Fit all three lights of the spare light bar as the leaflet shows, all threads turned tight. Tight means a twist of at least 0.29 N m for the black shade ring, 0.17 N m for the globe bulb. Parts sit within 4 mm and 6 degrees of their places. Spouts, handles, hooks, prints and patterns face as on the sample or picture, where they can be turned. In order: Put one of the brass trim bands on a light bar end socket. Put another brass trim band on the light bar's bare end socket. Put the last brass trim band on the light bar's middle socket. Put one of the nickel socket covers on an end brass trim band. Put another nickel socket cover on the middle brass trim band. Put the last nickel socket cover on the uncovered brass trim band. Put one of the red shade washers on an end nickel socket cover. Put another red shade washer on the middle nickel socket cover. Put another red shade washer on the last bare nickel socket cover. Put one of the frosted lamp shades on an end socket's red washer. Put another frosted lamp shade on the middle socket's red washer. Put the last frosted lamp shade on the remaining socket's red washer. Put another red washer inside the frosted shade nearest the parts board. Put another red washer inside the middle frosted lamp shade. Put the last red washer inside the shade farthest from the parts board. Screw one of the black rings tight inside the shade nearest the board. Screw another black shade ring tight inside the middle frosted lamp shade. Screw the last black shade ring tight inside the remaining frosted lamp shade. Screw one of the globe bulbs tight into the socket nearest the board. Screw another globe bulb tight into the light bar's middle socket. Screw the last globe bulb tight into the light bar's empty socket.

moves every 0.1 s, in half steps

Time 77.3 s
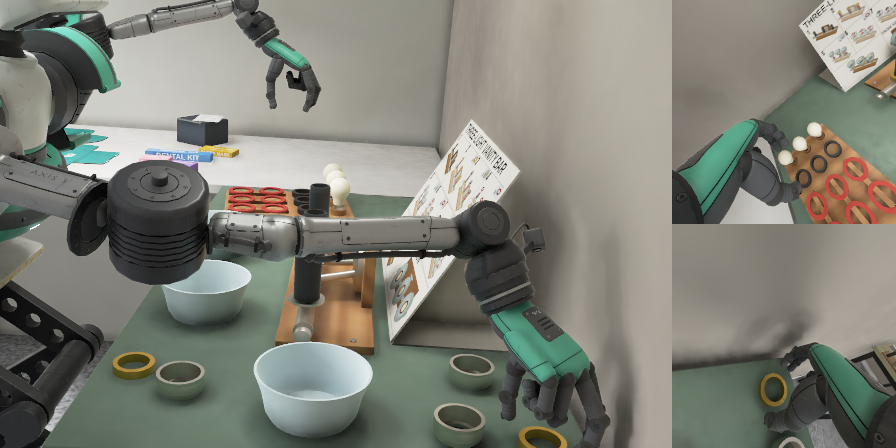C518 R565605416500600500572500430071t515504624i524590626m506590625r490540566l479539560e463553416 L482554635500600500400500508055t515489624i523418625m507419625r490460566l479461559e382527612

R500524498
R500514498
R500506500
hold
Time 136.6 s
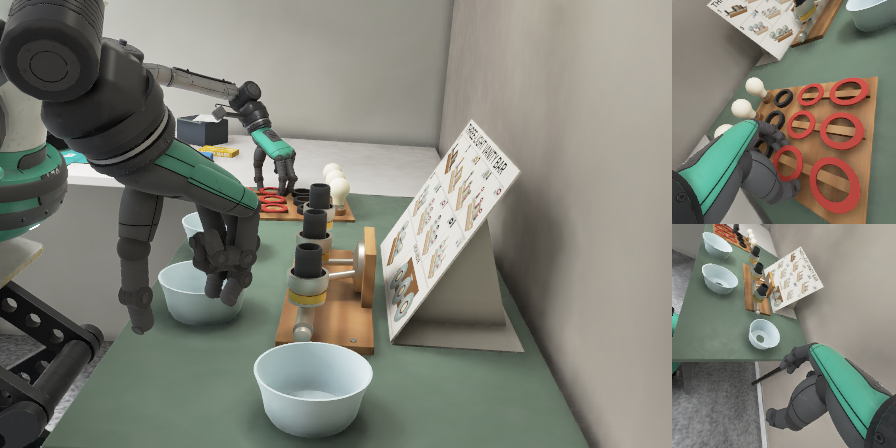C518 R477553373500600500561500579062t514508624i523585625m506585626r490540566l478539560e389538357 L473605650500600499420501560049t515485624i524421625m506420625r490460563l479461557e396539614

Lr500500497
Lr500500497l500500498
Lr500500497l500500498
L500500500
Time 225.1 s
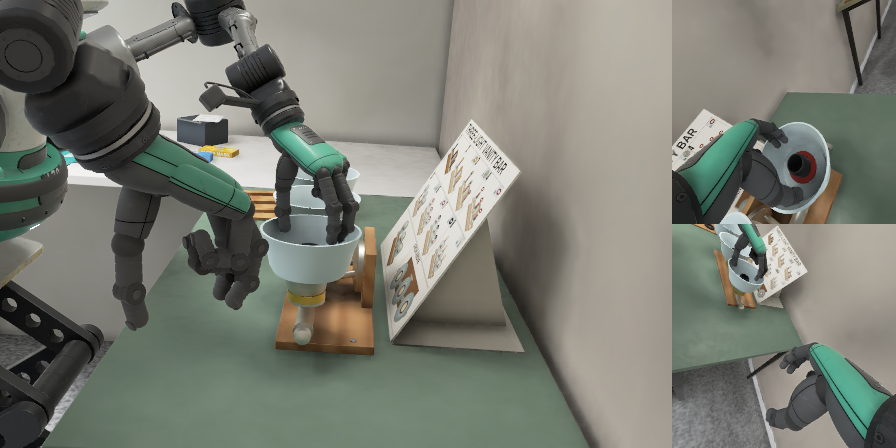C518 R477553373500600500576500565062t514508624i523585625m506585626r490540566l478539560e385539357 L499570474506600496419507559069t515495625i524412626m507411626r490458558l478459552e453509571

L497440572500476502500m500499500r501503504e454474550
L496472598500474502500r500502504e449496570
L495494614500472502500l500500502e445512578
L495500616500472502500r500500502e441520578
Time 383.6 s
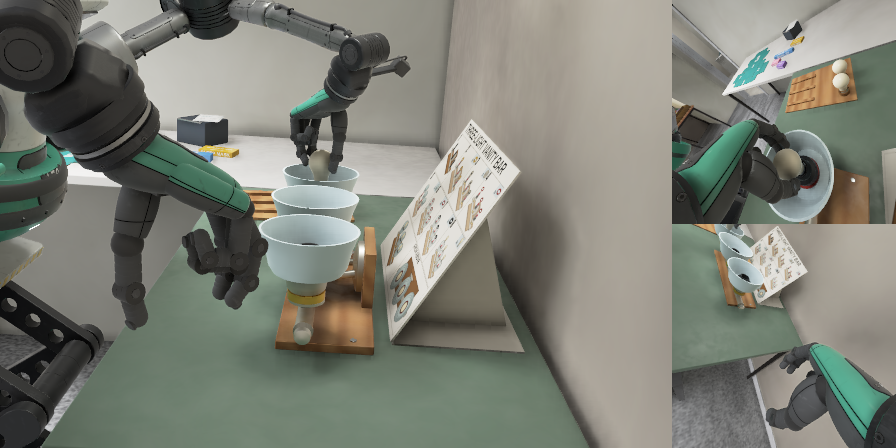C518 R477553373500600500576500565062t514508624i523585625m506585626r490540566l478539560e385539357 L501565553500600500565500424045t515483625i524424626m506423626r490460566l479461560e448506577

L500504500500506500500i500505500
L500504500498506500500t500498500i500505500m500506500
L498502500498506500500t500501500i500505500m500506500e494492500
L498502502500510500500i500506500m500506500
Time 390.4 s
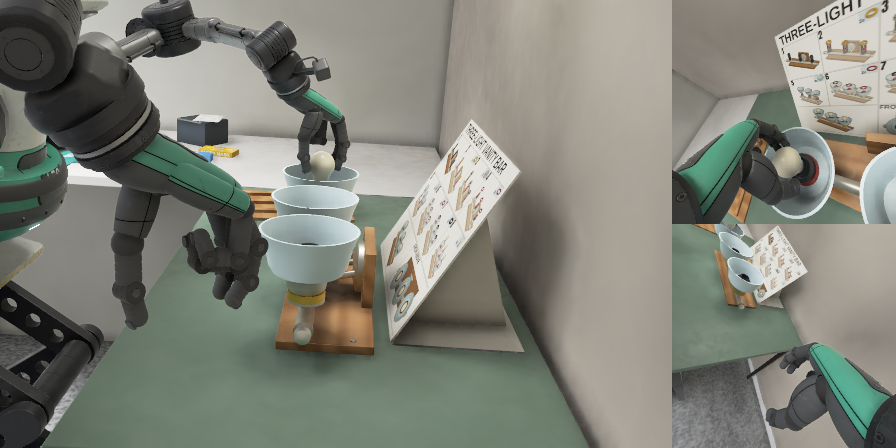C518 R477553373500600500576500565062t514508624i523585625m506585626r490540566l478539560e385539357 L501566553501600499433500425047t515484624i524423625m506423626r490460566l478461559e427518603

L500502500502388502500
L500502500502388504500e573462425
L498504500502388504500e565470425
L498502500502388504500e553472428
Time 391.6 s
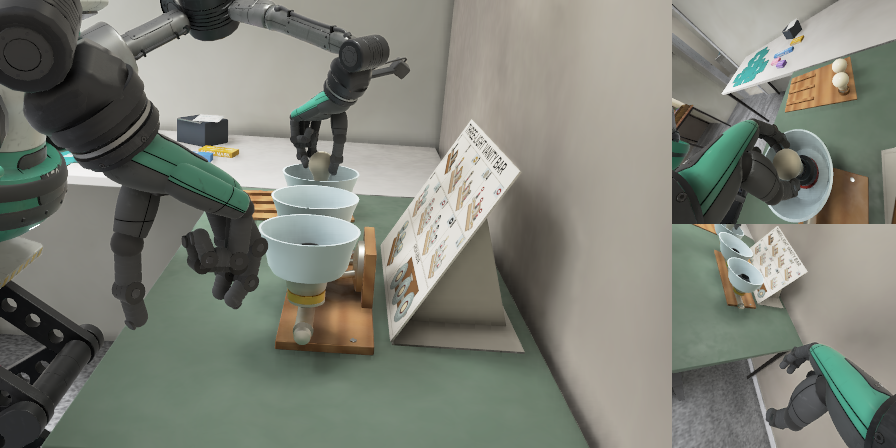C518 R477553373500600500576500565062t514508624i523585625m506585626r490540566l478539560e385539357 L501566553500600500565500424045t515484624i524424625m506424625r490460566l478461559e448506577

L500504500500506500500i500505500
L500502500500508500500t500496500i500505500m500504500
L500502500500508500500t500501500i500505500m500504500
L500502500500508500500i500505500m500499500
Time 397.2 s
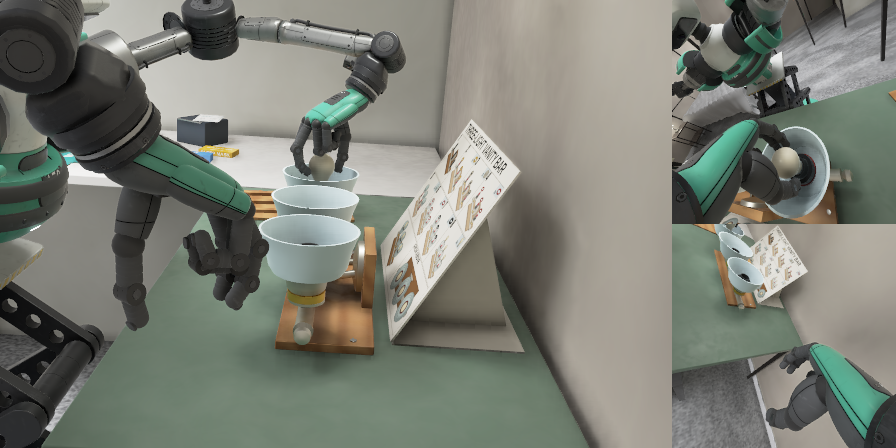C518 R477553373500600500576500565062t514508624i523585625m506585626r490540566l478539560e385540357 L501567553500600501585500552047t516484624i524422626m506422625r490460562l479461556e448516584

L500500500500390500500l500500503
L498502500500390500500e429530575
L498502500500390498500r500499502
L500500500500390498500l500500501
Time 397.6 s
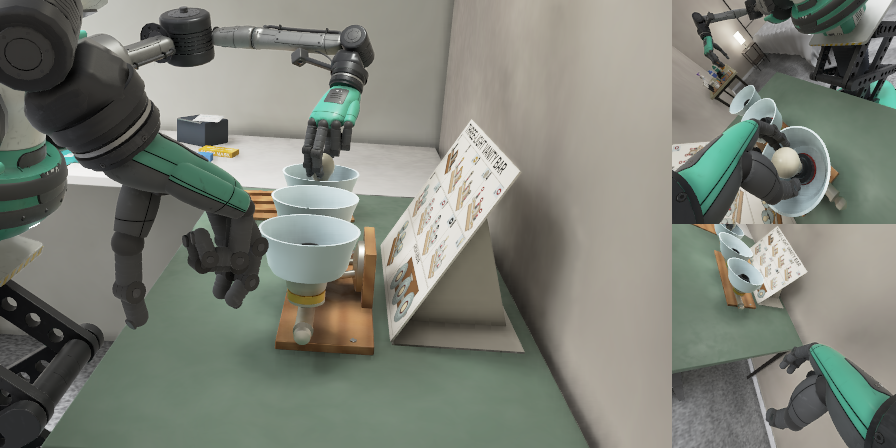C518 R477553373500600500576500565062t514508624i523585625m506585626r490540566l478539560e385539357 L501567553499600501533499594047t516484624i524422626m506422625r490460565l479461559e435522599

L500500500500390498500
L500502500500390498500
L498502498500390498500
L498500498500392498500
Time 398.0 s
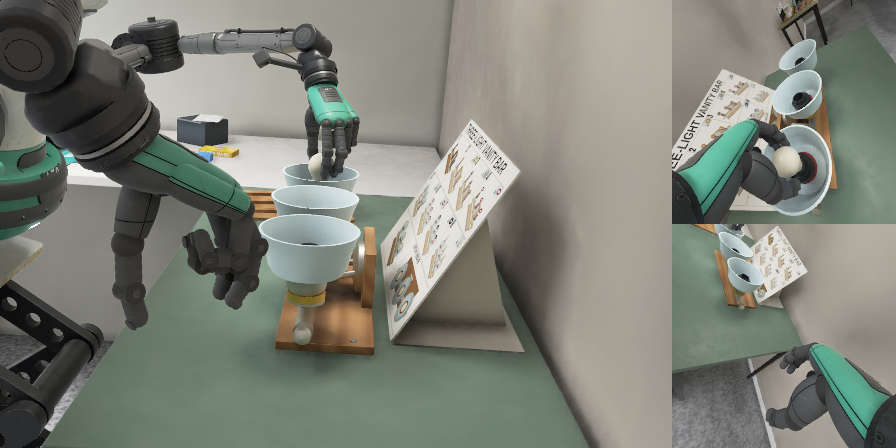C518 R477553373500600500576500565062t514508624i523585625m506585626r490540566l478539560e385539357 L501567553499600501448499585047t516484624i524422626m506422625r490460566l478460560e418528609

L500500498500394498500
L500502498500394498500
L500502498500396498500
L500500498500394500500
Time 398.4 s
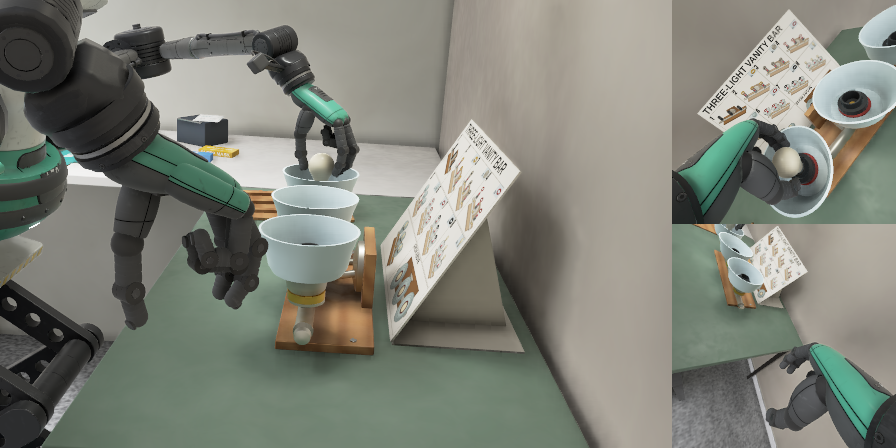C518 R477553373500600500576500565062t514508624i523585625m506585626r490540566l478539560e385539357 L501567553500600500404500527047t516484624i524422626m506422625r490460566l478460560e411531612

L500502500502392500500
L502502500502390500500
L502502500502390500500e571440461
L502504500502388502500
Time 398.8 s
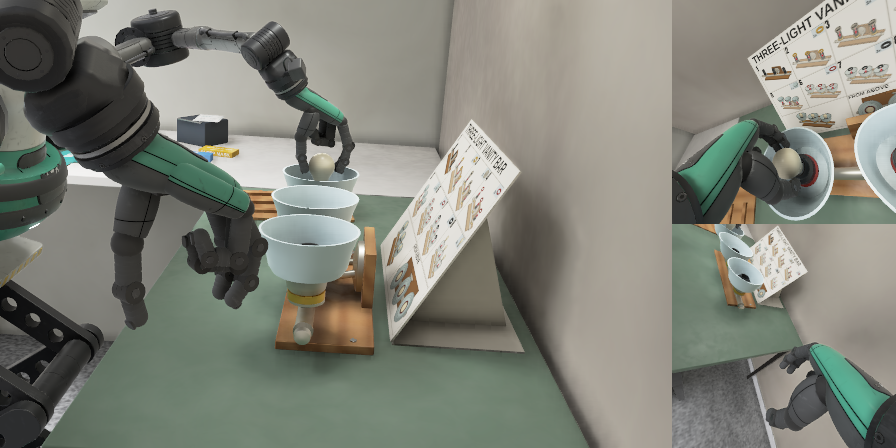C518 R477553373500600500576500565062t514508624i523585625m506585626r490540566l478539560e385539357 L501567553500600499413500452047t516484624i524422626m506422625r490460566l478460560e420524607

L500502502502388502500e584436437
L500502500502408502500
L498502500502450502500
L498502500502484502500
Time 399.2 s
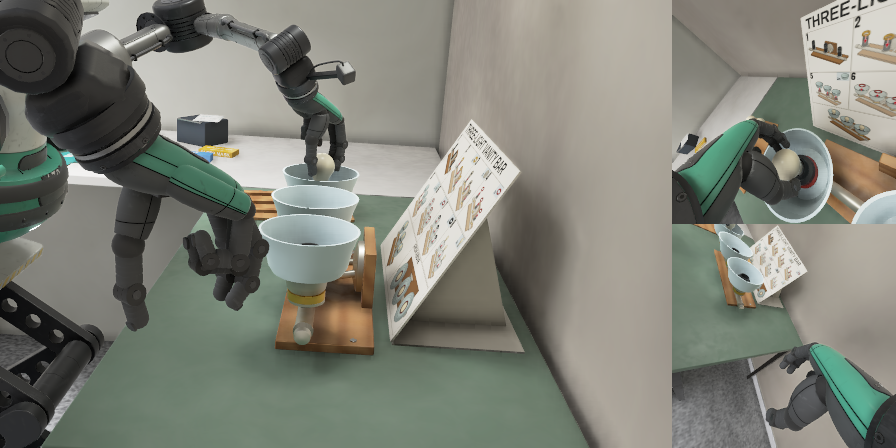C518 R477554373500600500576500565062t514508624i523585625m506585626r490540566l478539560e385540357 L502567553501600499447500415047t516484624i524422626m506422625r490460566l478460560e433515598

hold
hold
L498504498500504502500t499495500i500506500m500505500
L498504498500506500500
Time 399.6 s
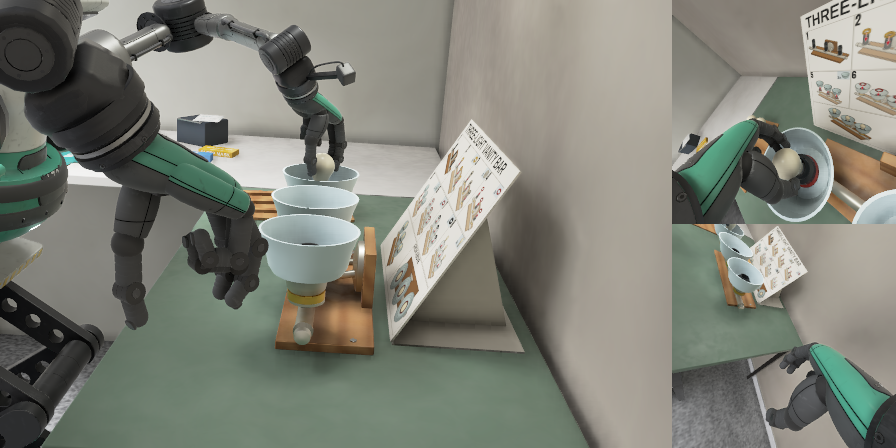C518 R477553373500600500576500565062t514508624i523585625m506585626r490540566l478539560e385540357 L501567553500600500447500415042t515482624i524426626m506425625r490460566l478460560e433515597

L498502500500506500500t500495500i500506500m500505500
L498502502500506500500t500496500i500506500m500505500
L498502500500506500500t500501500i500502500m500505500
L498502500500508500500m500502500
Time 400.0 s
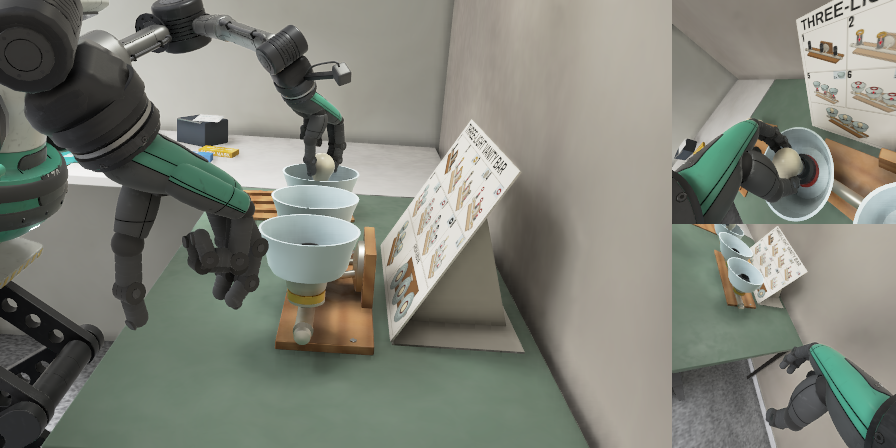C518 R477553373500600500576500565062t514508624i523585625m506585626r490540566l478539560e385540357 L501567553500600500444500417037t515481625i524429626m506429626r490460566l478460560e432515598

L498502500500514500500t500491499i499506499m500503499r500500499l501500499
L500502498500528500500t501482496i498510497m500507497r500500497l501500497
L500502498498558500500t501477494i498513496m500510496e457520532
L500502500498582500500r500500497l500500497
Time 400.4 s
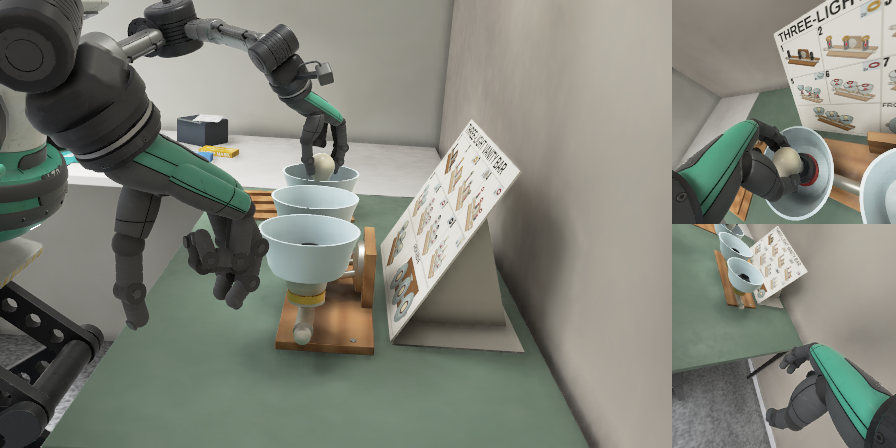C518 R477553373500600500576500565062t514508624i523585625m506585626r490540566l478539560e385539357 L501567553499600500422499437033t519478624i523430625m506431625r490460563l479460557e428518602

L500500500500562498500t498480495i499513497r500500497
L500498498500528498500t493481495r500500497l500500498
Lt489480495m501506498r500500497l501499498
hold
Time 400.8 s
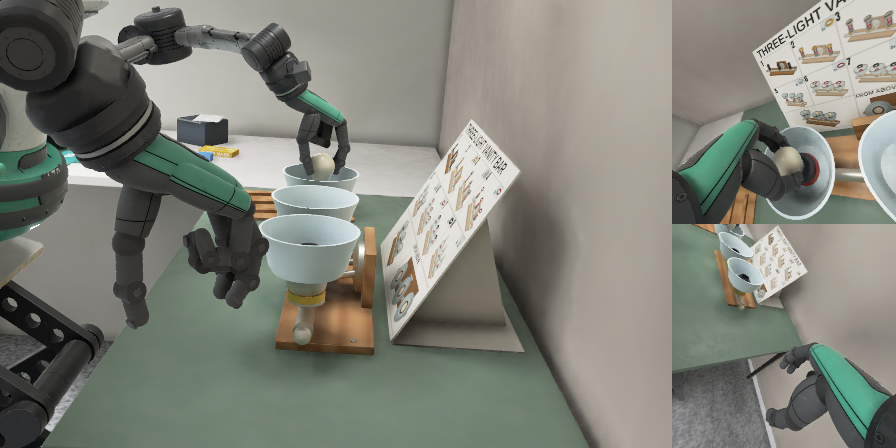C518 R477553373500600500576500565062t514508624i523585625m506585626r490540566l478539560e385539357 L501567554500600500411500454032t523478624i523430626m505432624r490460560l479460554e422522606

L500498496500508500500t487480495r500499497l500499498
L500500496500546500500
L502500496498580500500t486481495l500500498
L500498502498564498500m501509497r499499499l500499498
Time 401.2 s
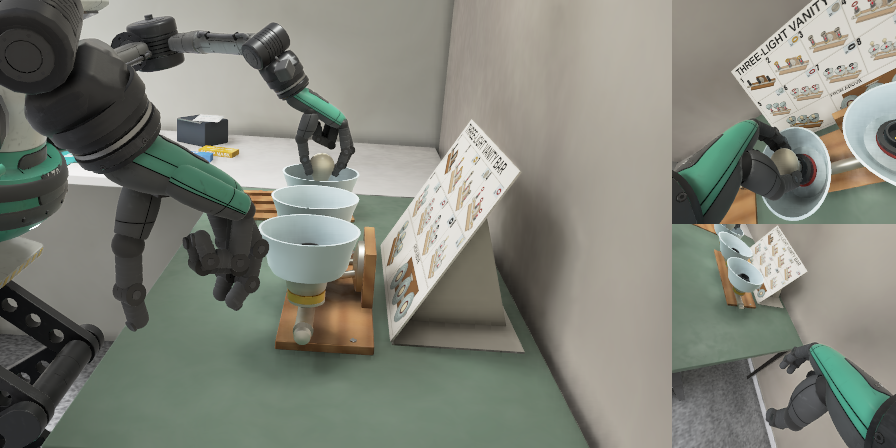C518 R477554373500600500576500565062t514508624i523585625m506585626r490540566l478539560e385539357 L502567552499600500401499486030t522476624i523432625m506430625r490459557l479459552e417527609

L498498506500528496500t485483494i500511497m500511496
L498498506500508498500
Li499509497r500498499
hold
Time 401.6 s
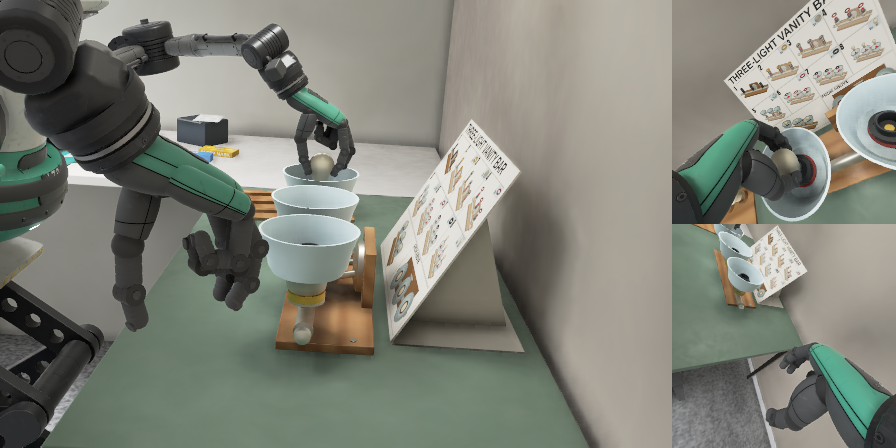C518 R477554373500600500576500565062t514508624i523585625m506585626r490540566l478539560e385539357 L502568552500600500400500492030t522476624i524433625m505430625r490457556l478458551e415529610

L498498506500506500500
L498498506500534500500
L498498506500558500500
L498498510500548500500
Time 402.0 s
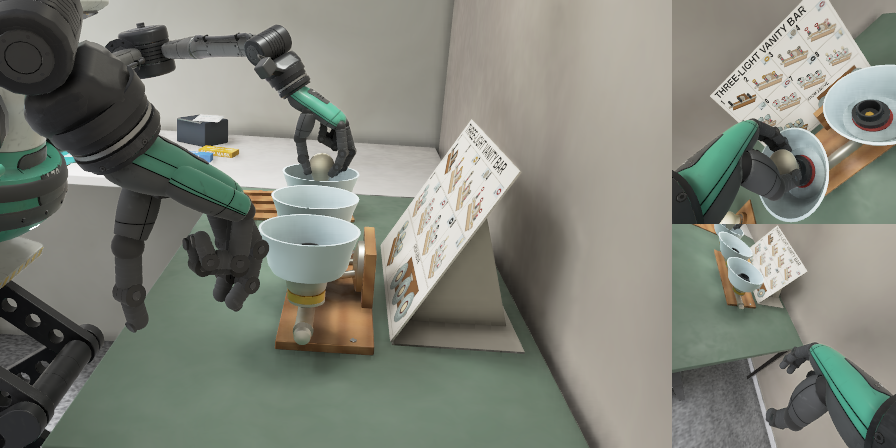C518 R477554373500600500576500565062t514508624i523585625m506585626r490540566l478539560e385539357 L501568552500600500402500518027t523474623i524434624m505430625r490457556l478458551e413531611

L500496512t485485495i500507499m501511496
hold
hold
Lt494490498i499504499m501509497
L501498514500496500500t496496499i499501499m500503499
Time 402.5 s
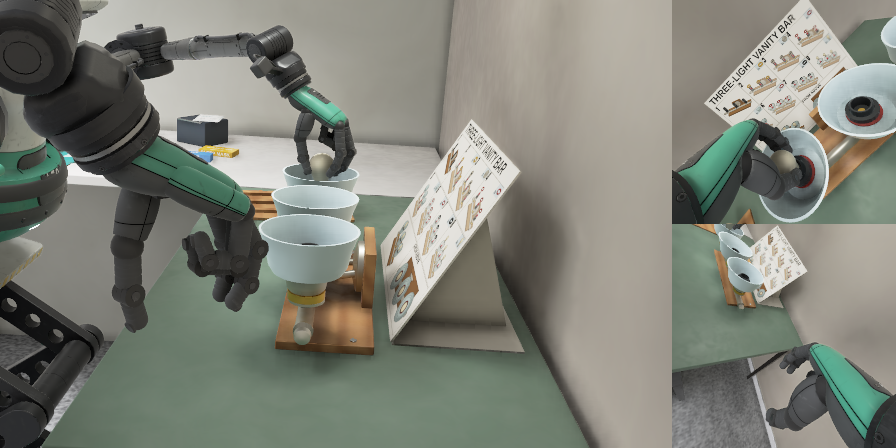C518 R477554373500600500576500565062t514508624i523585625m506585626r490540566l478539560e385539357 L501568552500600500402500522026t524473623i525435625m506430625r490457556l478458551e412532611

L500498512500494500500t499501500i500499500m499500500
L500498510500492500500t498501500i500499500m499499500
L500498510500488500500t497502500i500499500m500499500
L500498508500476502500t497502500i499499500m500498500
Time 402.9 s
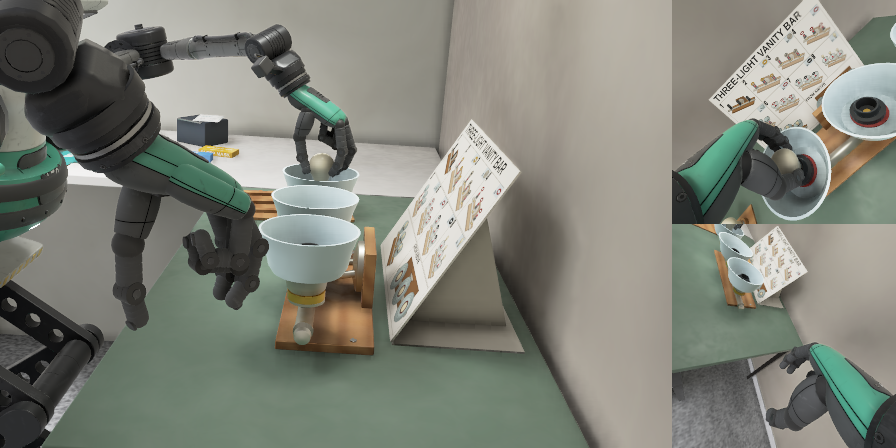C518 R477553373500600500576500565062t514508624i523585625m506585626r490540566l478539560e385539357 L501567553501600500401501517032t526476624i526431625m505428626r490457556l478458551e412532611

L498500506500444502500t496505500i499494499m500495499r500501501l500501501e518472491
L498502504500414502500t492507500i499492499m500495499r500500503
L498500502500398500500t490508501i498492500r500502506l501502505
L500502500502394500500t494503501i499496501r500501503l500501504e574440455
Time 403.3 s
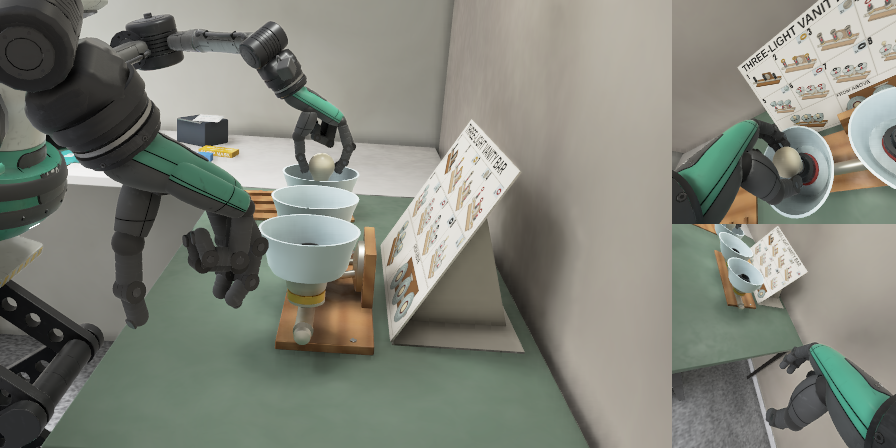C518 R477553373500600500576500565062t514508624i523585625m506585626r490540566l478539560e385539357 L501567553500600499406500465046t518484624i524423625m506422625r490458559l478460553e419525608

L500504500502392502500i499500500m501500500r500503504l501501506
L500502500502392502500i500501500r500502504e580442435
L500502500502394502500i500501500l501501503
L498502500502394502500r500500502e569466431
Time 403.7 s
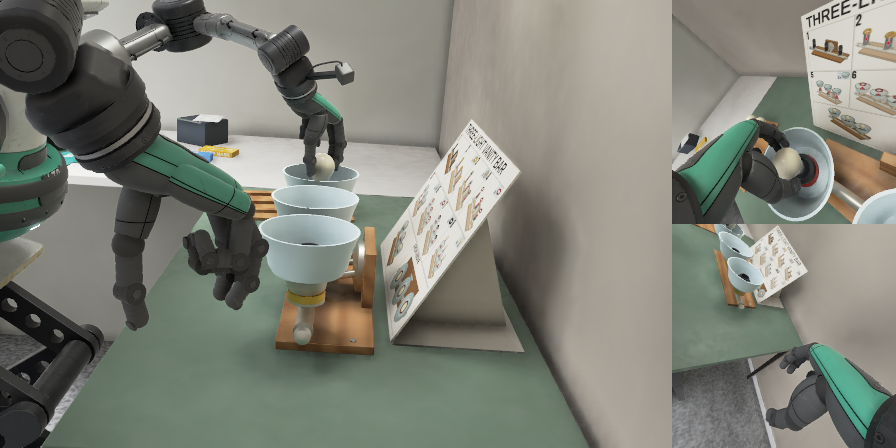C518 R477553373500600500576500565062t514508624i523585625m506585626r490540566l478539560e385540357 L501567553500600499448500415047t516484625i523422625m506422625r490461564l479461558e435514596

L498504498502394502500l500500501e559468432
L498502498502400502500r500499501e548470436
L500502498502436500500
L500502500
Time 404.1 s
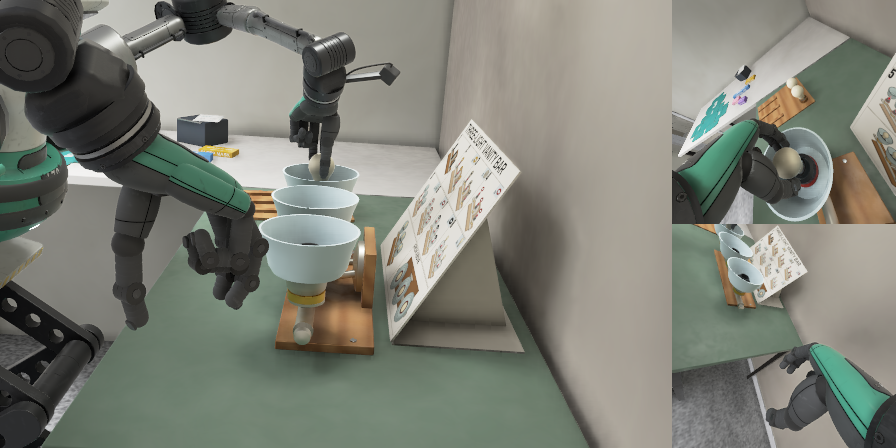C518 R477553373500600500576500565062t514508624i523585625m506585626r490540566l478539560e385539357 L501567553500600500519500402047t516484625i524422625m507422625r490460566l479461560e445509584

L498502502
hold
hold
hold
L500500502500502500500t499495499i500504500m500504500
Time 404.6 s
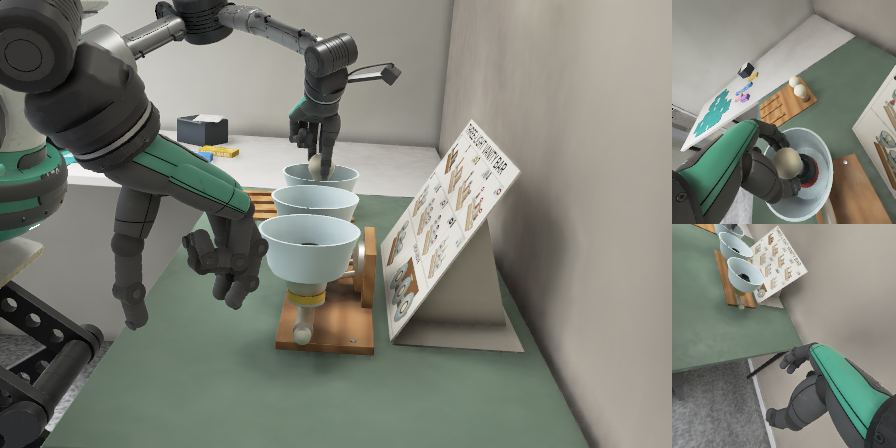C518 R477553373500600500576500565062t514508624i523585625m506585626r490540566l478539560e385539357 L501567553500600500520500402046t516484625i524423625m507423625r490460566l479461560e445509584

L498500502500504500500
L498500502500506500500t500495500i500504500m500504500
L500502502500506500500t500501500i500504500m500504500
L500502502500506500500i500504500m500504500
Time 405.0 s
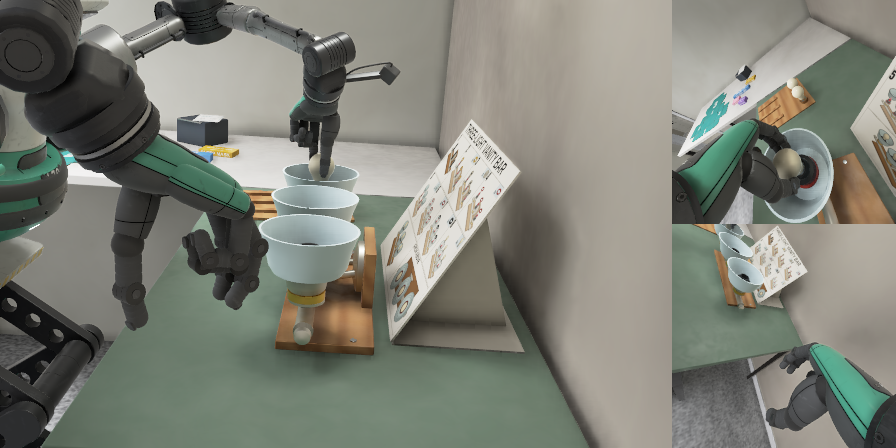C518 R477553373500600500576500565062t514508624i523585625m506585626r490540566l478539560e385539357 L501567553500600500516500401039t515482624i523428625m507428625r490460566l479461560e444509585

L498502500500508500500i500504500m500504500
L498502500500516500500i500504500m500504500
L500502500498526500500i500499500m500504500
L500502500498558500500t500493500i500502500m500501500
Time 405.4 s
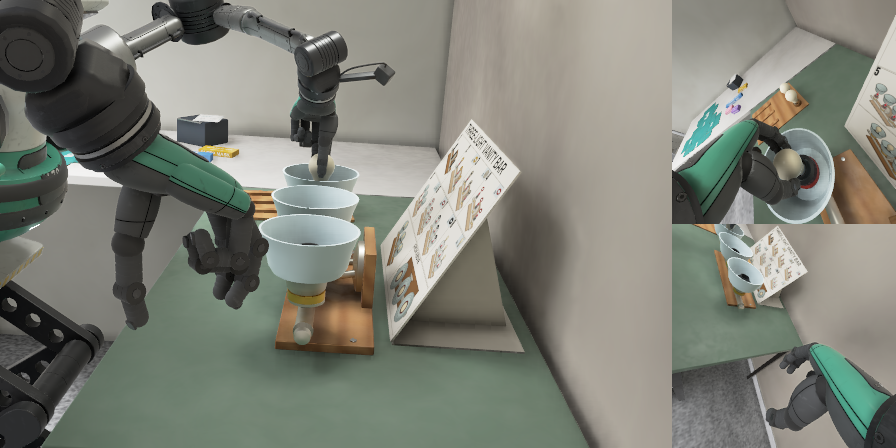C518 R477553373500600500576500565062t514508624i523585625m506585626r490540566l478539560e385539357 L501567554500600500501500400038t516483624i524430625m506432625r490460566l479461560e443509587

L500502500500582500500t500483497i499507498m500505498r500500498l500500498e454502544
L500500500500562500500t501481496i499509498m500507497r500500497l501500497
L500500500500526500500t499481496i499509498m500508497r500500497
Lt496480495i499511497m500508497r500500497l501499497
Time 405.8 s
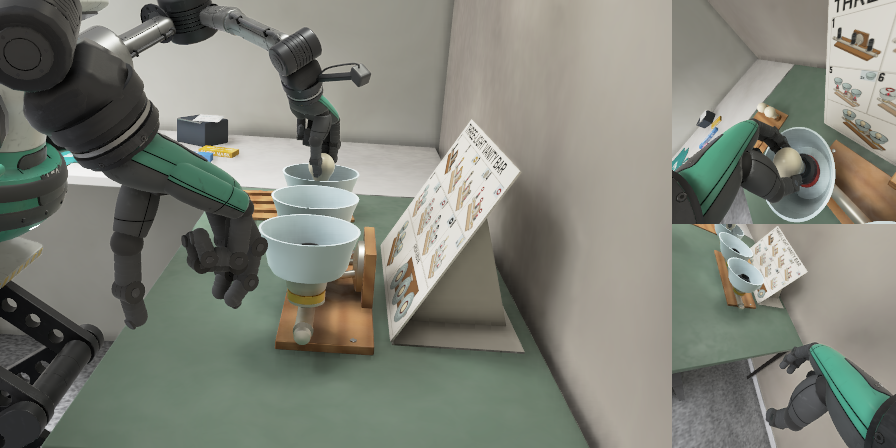C518 R477553373500600500576500565062t514508624i523585625m506585626r490540566l478539560e385539357 L501567554500600500466500406034t520480624i523430625m506432625r490460563l479461557e436510593

Lt495477494i499512497m500509496r500500497
L500500500500508500500t494476494i499513497m500510496r500500497l500500498
L502500500500544500500r500500497l500500498
L502498500498578500500t493477494l500500498
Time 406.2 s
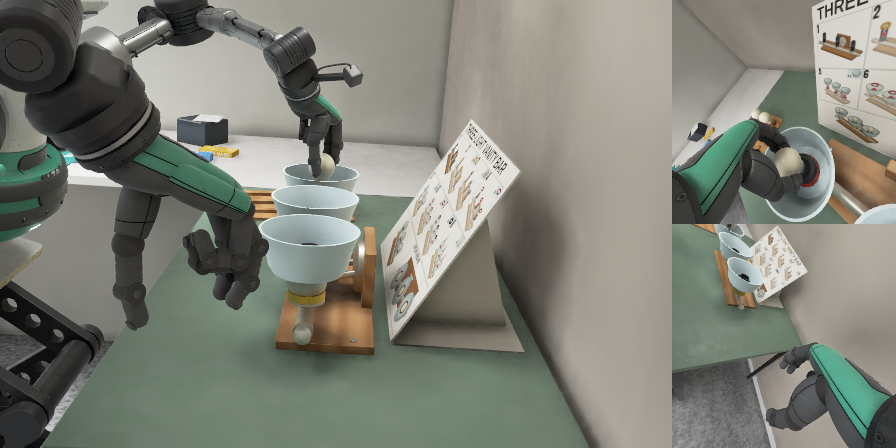C518 R477553373500600500576500565062t514508624i523585625m506585626r490540566l478539560e385539357 L501567554499600500449500414032t521479624i523431625m505433624r490460559l479460554e434511595

L500498500498564498500
L502498498500530498500t490477493m501508497r500499498l500499498
Lt487477493
hold
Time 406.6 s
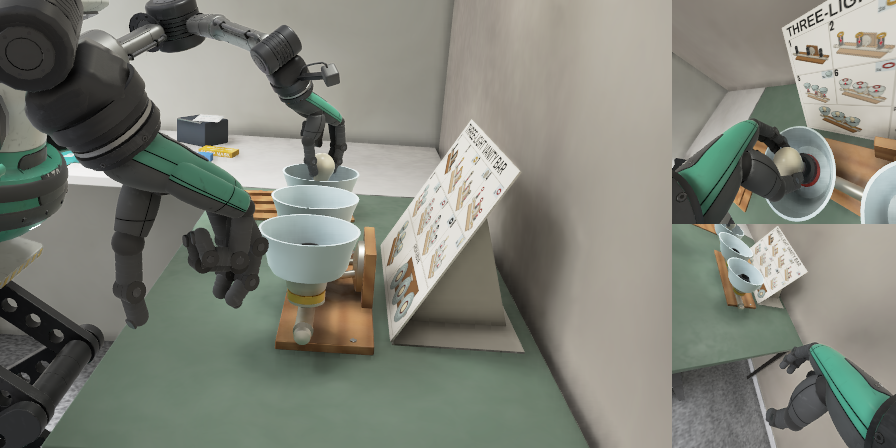C518 R477553373500600500576500565062t514508624i523585625m506585626r490540566l478539560e385539357 L501567554499600501433500426031t523478624i523431625m505434624r490459557l479459552e429515600

Lt494484497i500510498m501506498
L500498498498500498500t496495499i500503499m500502499
L500498498498498498500t500501500i500499500m500500499
L502498498500498500500t500501500m500499500
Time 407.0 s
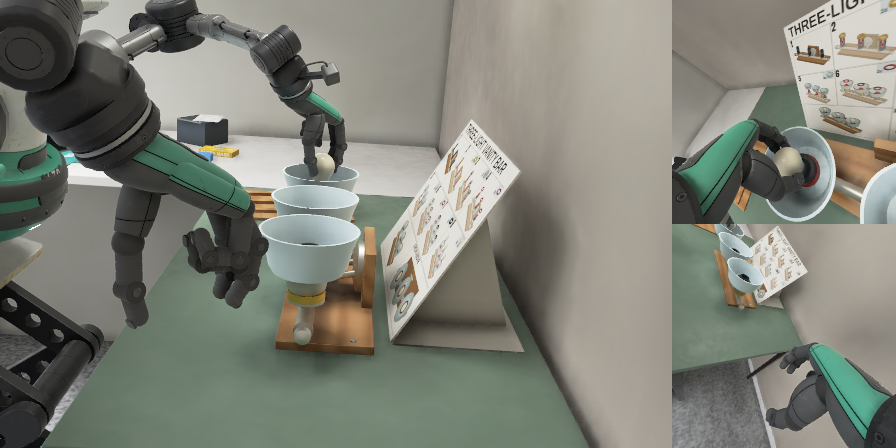C518 R477553373500600500576500565062t514508624i523585625m506585626r490540566l478539560e385539357 L501567554500600500434500425035t524480624i523429626m505432625r491459557l479459552e429515600

Lt500502500i500499500m500499500
Lt500502500i500498500m500498500
Lt498505500i500494500m500493500r500501502l500501502
L498502500t495505500i500493500m501490500r500500504
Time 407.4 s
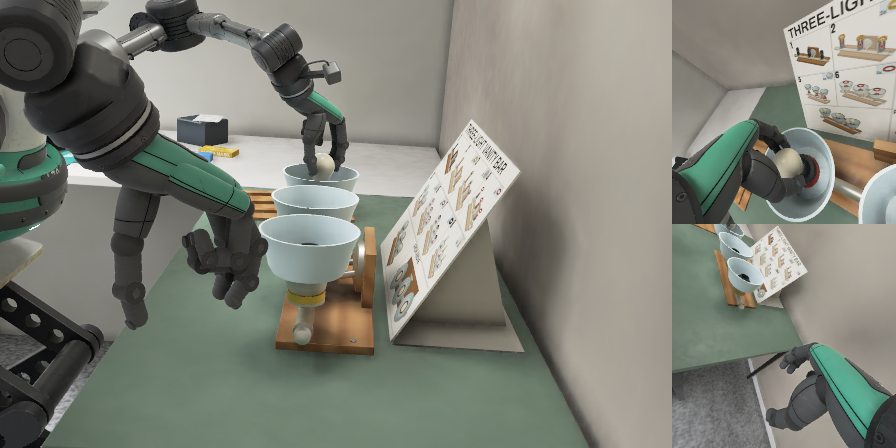C518 R477553373500600500576500565062t514508624i523585625m506585626r490540566l478539560e385539357 L501567554500600500434500425044t523484624i523425626m505426625r491460558l478460553e429515600

Lt494502500r500501503l500501505
Lt494500500m501497500r500500506l500501503
hold
Lr499499503l500500502
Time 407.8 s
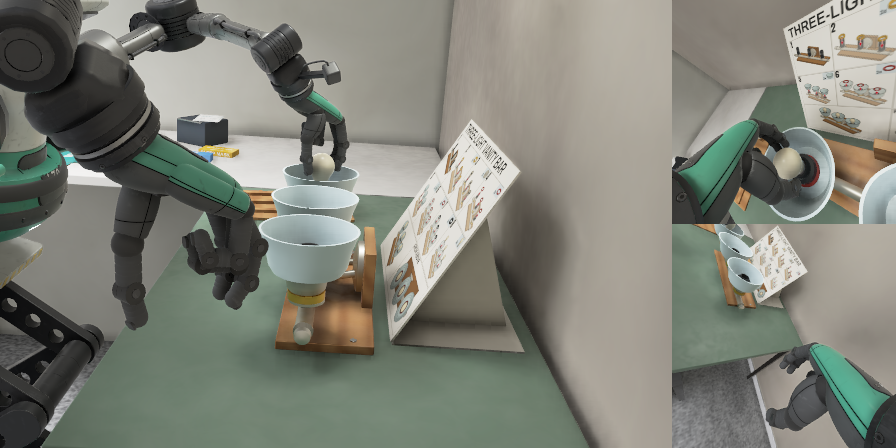C518 R477553373500600500576500565062t514508624i523585625m506585626r490540566l478539560e385539357 L501567554500600500434500425049t516485624i523421626m506421625r491460564l478461556e429515600

Li501500500r499500502l500500503
Lt499500500l501500502
Ll501500502
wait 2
L490486510t500505500i500494500m500494500
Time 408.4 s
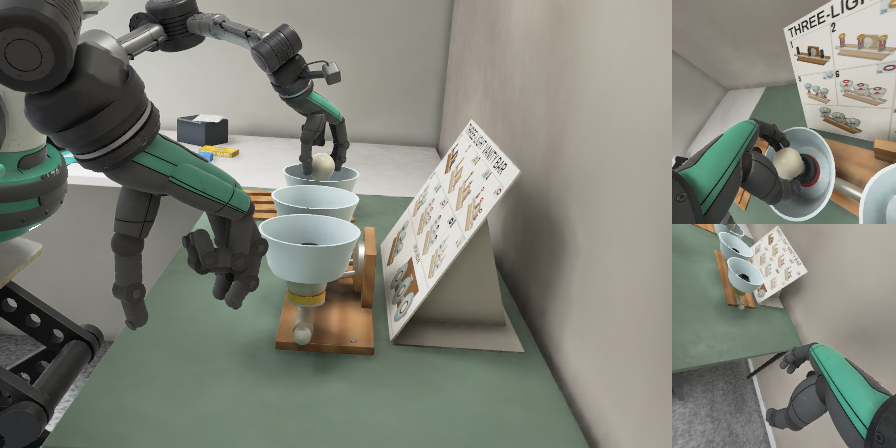C518 R477553373500600500576500565062t514508624i523585625m506585626r490540566l478539560e385539357 L501567554500600500434500425049t515486624i524421626m506421625r490460566l479461560e429515600

L479474523500502500500t500506500m500493500
L462476542500506500500m500495500
L448492556500508500500
L448504558500508500500
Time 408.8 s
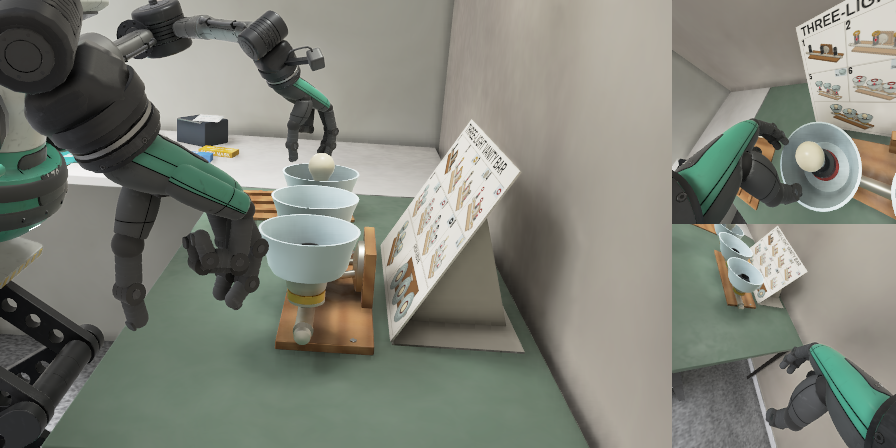C518 R477553373500600500576500565062t514508624i523585625m506585626r490540566l478539560e385539357 L494563561500600500432500427061t515491624i524415626m506415625r490460566l479461560e420521607

L458512558500508500500
L469516571500508500500
L478522589500510500500
L492524600500512500500
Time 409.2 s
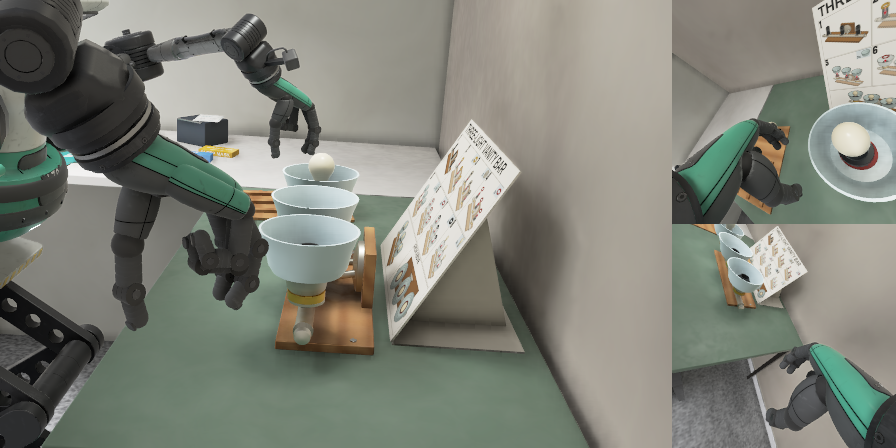C518 R477553373500600500576500565062t514508624i523585625m506585626r490540566l478539560e385539357 L487565576500600500427500432061t515491624i524415626m506415625r490460566l479461560e404537613

L510526604500512500500
L526526603500512500500
L536524601502512500500
L542524598502510500500
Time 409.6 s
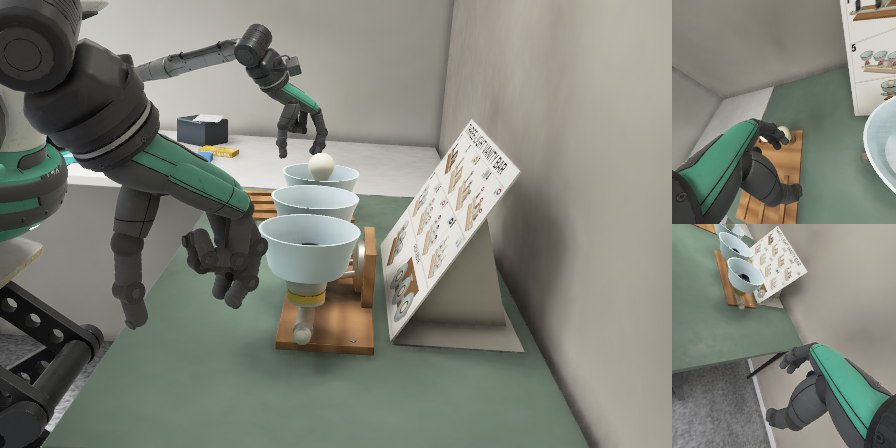C518 R477553373500600500576500565062t514508624i523585625m506585626r490540566l478539560e385539357 L491570597500600499421499438061t515491624i524415626m506415625r490460566l479461560e395546614

L544524598502510500500
L544524598502512498500
L544524596500512498500
L546522596500512498500
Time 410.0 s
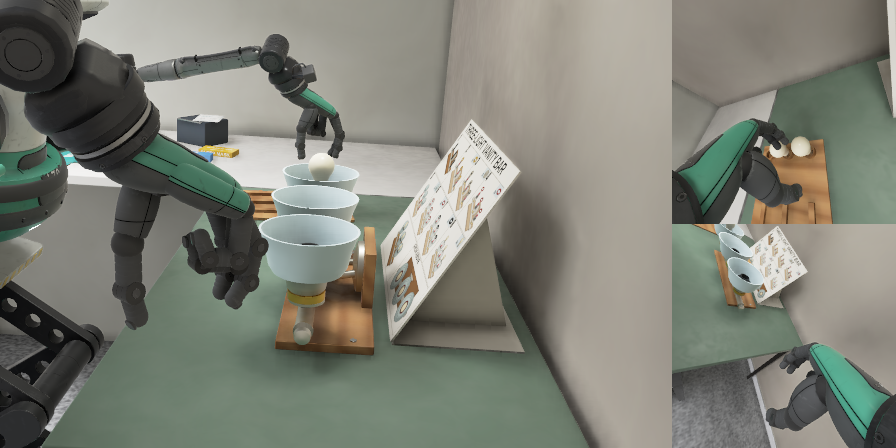C518 R477553373500600500576500565062t514508624i523585625m506585626r490540566l478539560e385539357 L500575618499600499416499445061t515491624i524415626m506415625r490460566l479461560e396545614

L546524594502512498500
L539528583502510498500
L531530565500508498500
L519528537
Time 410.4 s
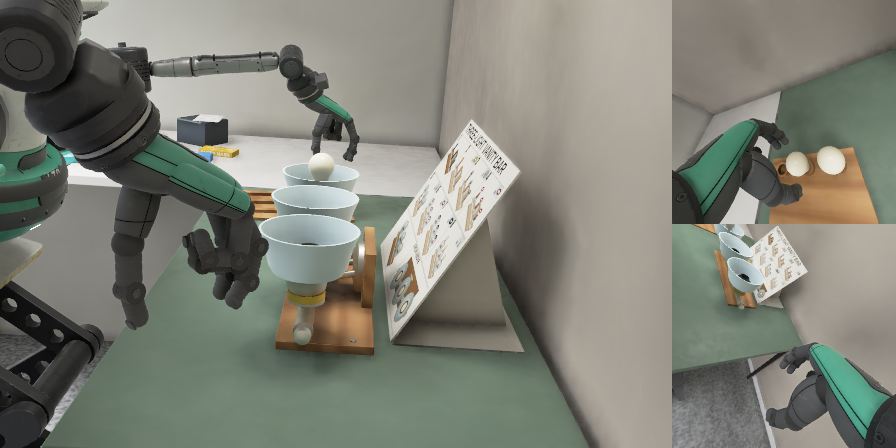C518 R477553373500600500576500565062t514508624i523585625m506585626r490540566l478539560e385539357 L507580635499600499413499451061t515491624i524415626m506415625r490460566l479461560e402541614

L511524514
L504518500502500500500
L502510498
hold
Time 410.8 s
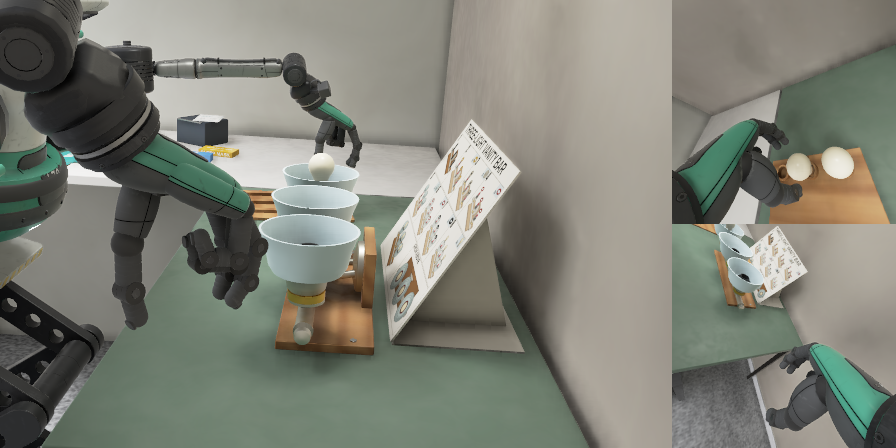C518 R477553373500600500576500565062t514508624i523585625m506585626r490540566l478539560e385539357 L509584637499600500412500452061t515491624i524415626m506415625r490460566l479461560e403540613

L500504500
hold
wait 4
L500500498
hold
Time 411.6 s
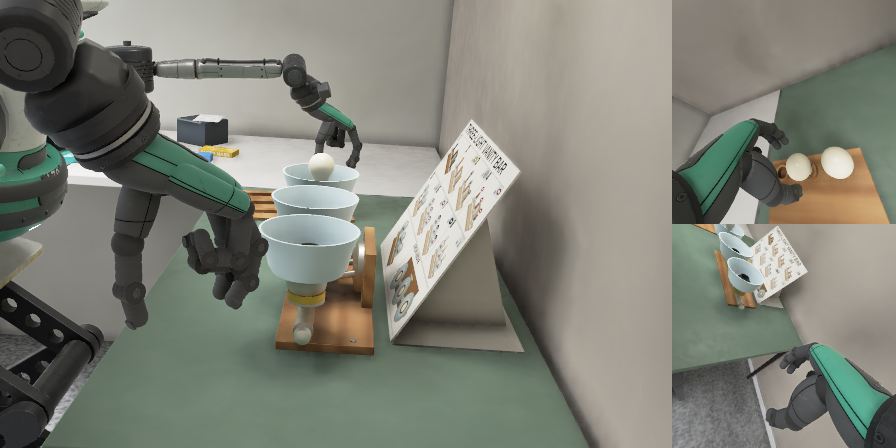C518 R477553373500600500576500565062t514508624i523585625m506585626r490540566l478539560e385539357 L509584637500600500412500452061t515491624i524415626m506415625r490460566l479461560e403540613

hold
hold
L500524500t500494500i500504500m500505500
L500546500
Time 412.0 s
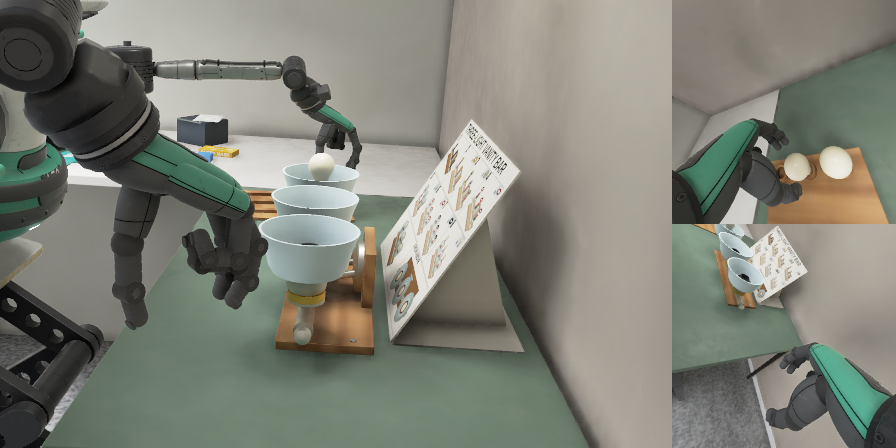C518 R477553373500600500576500565062t514508624i523585625m506585626r490540566l478539560e385539357 L509587637499600500412500452056t515488624i524418626m506418625r490460566l479461560e403540613

L500552500t500495500i500505500m500505500
L502542500t500496500i500505500m500505500
L500526500t500496500i500505500m500505500
Lt500496500i500506500m500505500
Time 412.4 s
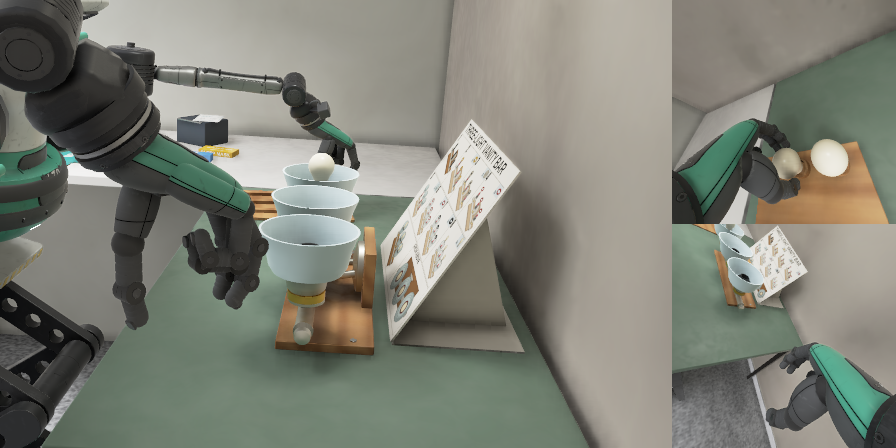C518 R477553373500600500576500565062t514508624i523585625m506585626r490540566l478539560e385539357 L509594637499600500412500452044t515483624i524424626m506424625r490460566l479461560e404541613

Lt500496500i500506500m500505500
Lt500496500i500506500m500505500
Lt500496500i500506500m500505500
Lt500501500i500501500m500502500
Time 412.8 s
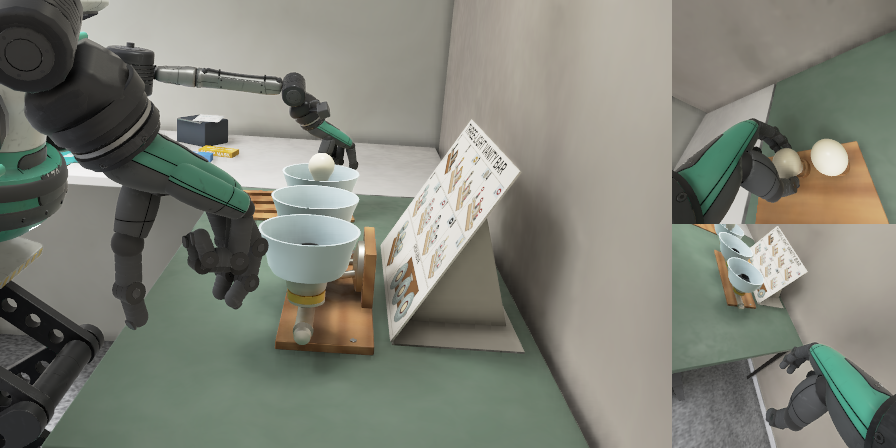C518 R477553373500600500576500565062t514508624i523585625m506585626r490540566l478539560e385539357 L509594637500600500412500452037t515481625i524430626m506429625r490460566l479461560e403541613

Lt500493499i499503499m500502499l500500499
Lt501486497i499506498m500504498r500500497l500500497
Lt501481496i499509498m500507498
Lr500500497l501499497
